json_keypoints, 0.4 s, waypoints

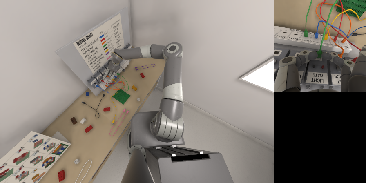R 641 359 186, 21 36 -91, -88 48 -1, 11, tips 0 -20 158, 30 126 156, 0 14 160, -30 126 156. Base. Head -4 62. Camera 4 152 924, 47 -3 -88, -7 -100 0
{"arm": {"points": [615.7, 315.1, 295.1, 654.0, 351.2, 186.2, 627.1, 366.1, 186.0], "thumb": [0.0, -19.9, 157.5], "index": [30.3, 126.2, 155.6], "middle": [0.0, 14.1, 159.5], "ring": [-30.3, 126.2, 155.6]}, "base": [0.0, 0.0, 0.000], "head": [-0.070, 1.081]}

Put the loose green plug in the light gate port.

{"arm": {"points": [622.3, 317.1, 294.4, 652.2, 358.9, 185.5, 634.6, 368.4, 186.2], "thumb": [0.0, -12.6, 153.4], "index": [30.3, 126.1, 155.7], "middle": [0.0, 2.9, 154.1], "ring": [-30.3, 125.3, 156.3]}, "base": [0.1, 0.0, 0.000], "head": [-0.068, 1.081]}
